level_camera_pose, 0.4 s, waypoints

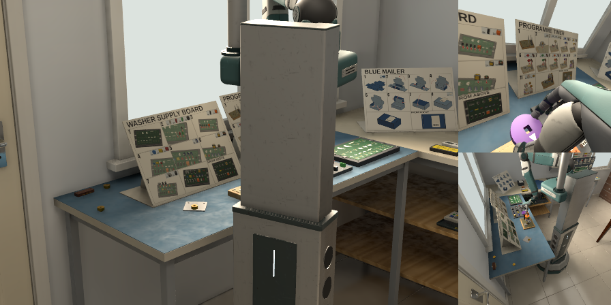R 103 666 2201, -37 93 7, 20 1 98, 28, tips 15 16 125, 15 74 125, 6 45 63. Base. Camera 1625, 0 31 95, 100 1 0
R526667800463593507520501598028t500500500i500500500m500500500 B500500500

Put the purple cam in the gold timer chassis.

R534667794463592510528501596013t501511499i501490498
